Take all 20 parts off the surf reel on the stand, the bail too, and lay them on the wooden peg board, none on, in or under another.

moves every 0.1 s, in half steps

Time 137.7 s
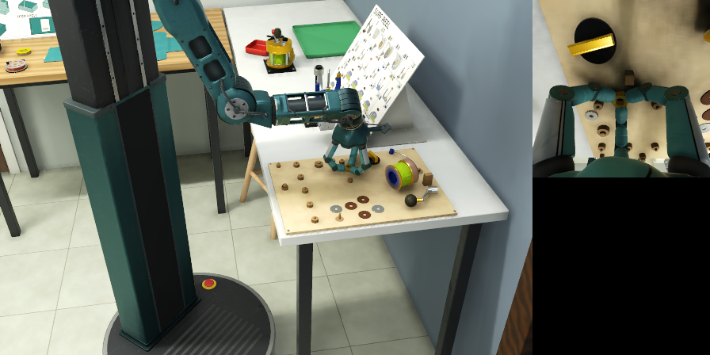C535 R548719569500600500463500407018t500482636i514508636m485509636e478650542

R500496500t500499500i501500500m499500500
R500486500t500499500i501501500
R498474501t500498500i502501500m498501500
R499462503t500498500i502501500
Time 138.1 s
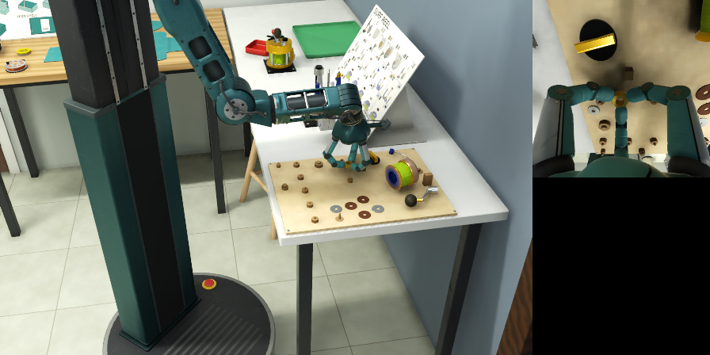C535 R548715569500600500463500407022t500479636i515509636m483510636e477651542

R499452506t500494500i506504500m495503500
R496440512t500489501i511506500m491505500
R495430521499500503500t500487505i514508506m487508506
R493420532499498503500t500486511i515509512m485508512
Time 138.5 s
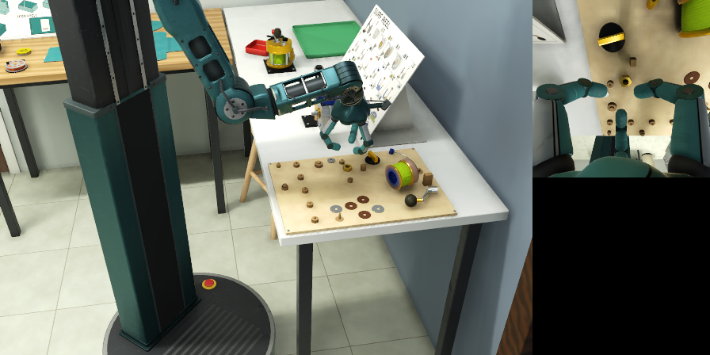C535 R547701572499600500463499407048t500467640i527516639m472516640e477651542

R491412540501496504500t500490511
R489406551501494504500
R490404560t500498502i502501502
R489406566501496502500
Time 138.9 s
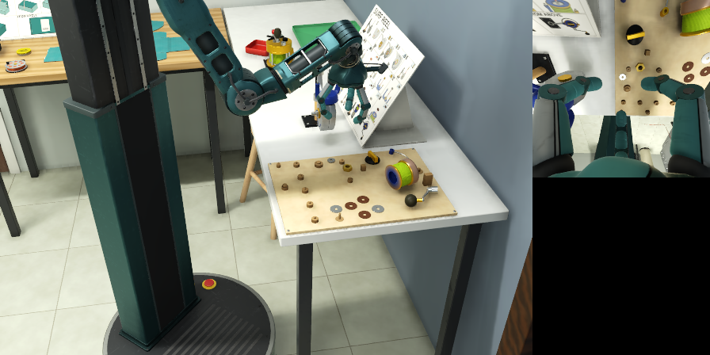C535 R545681584498600500466499406066t500460649i536521648m464521648e481648547

R486412565
R482422566501498502500
R480434567
R477454569
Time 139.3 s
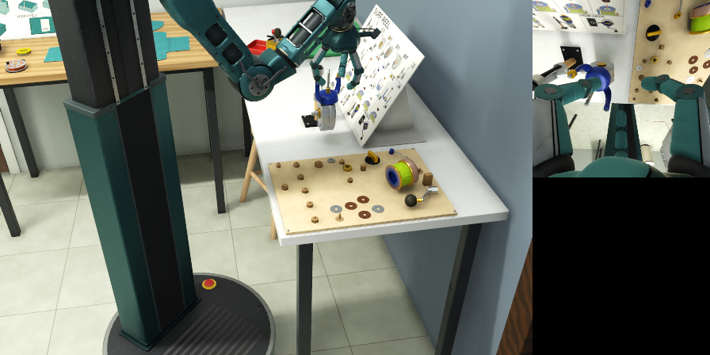C535 R542666596497600500468499405066t500459648i536521648m464521648e487644556

R472476570502502499500
R478512553501500497500
R485544532499498496500
R492558513
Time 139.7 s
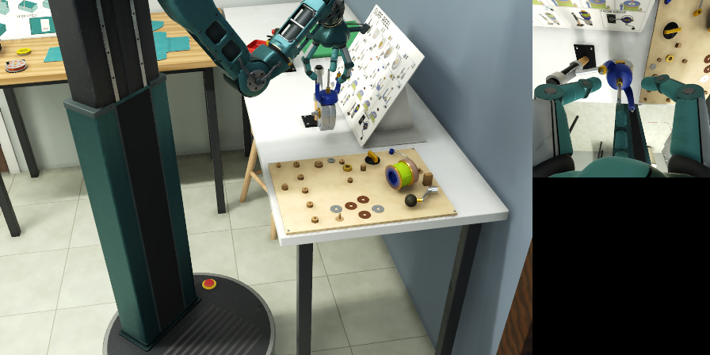C535 R537669608499600500468499405066t500459648i536521648m464521648e484644561

R498558504501500497500
R500554500
R500546500
R500538500
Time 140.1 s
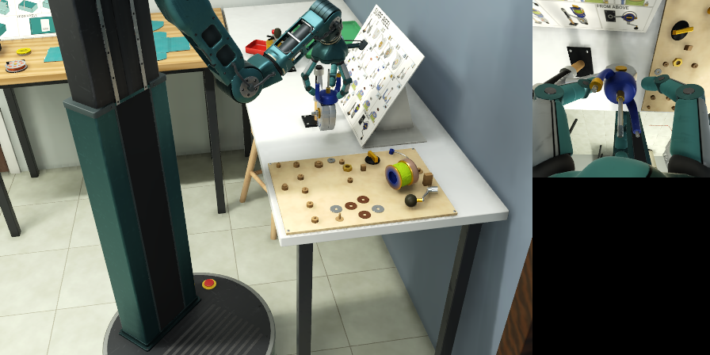C535 R537680609500600500468500405066t500459648i536521648m464521648e480646558

R500530500
R499524498
R501518497
R502510499
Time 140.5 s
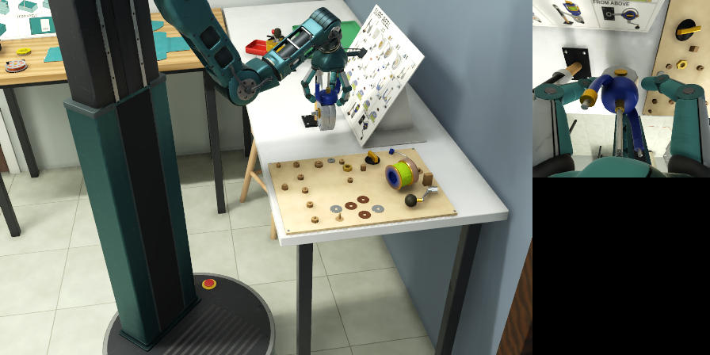C535 R537685608500600500468500405066t500459648i536521648m464521648e478647557

hold
hold
hold
Rt500504495i495497493m505497493
Rt500504494
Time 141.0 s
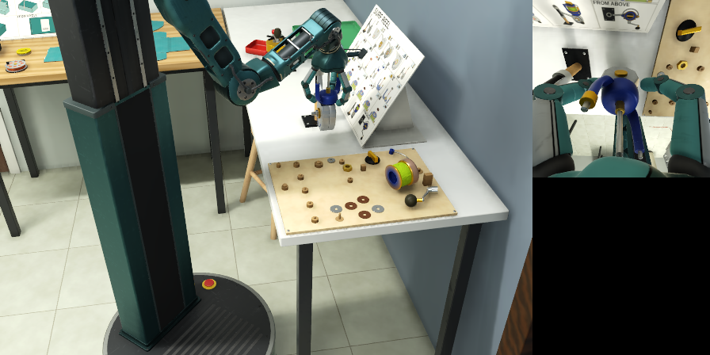C535 R537685608500600500468500405060t500461646i533519645m467519645e478647557

Rt500505492i496498493m504498493
Ri496498493m504498493
Ri496498495m504498495
Rt500500502i496498497m500500501
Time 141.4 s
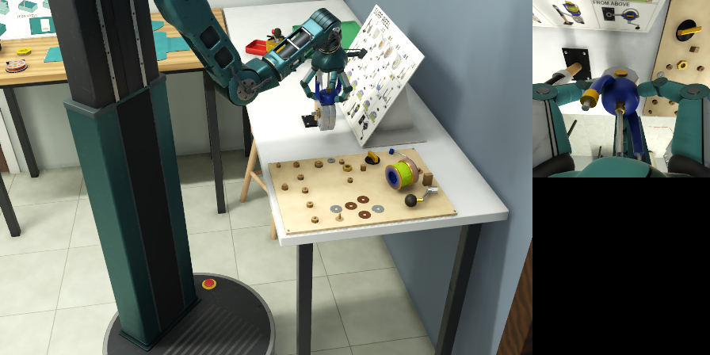C535 R537685608500600500468500405053t500464640i529517638m470517638e478647557

Rt500502504i496497500m505497500
Rt500508501i490494497m511493496
Rt500514497i486492494m517490491
hold
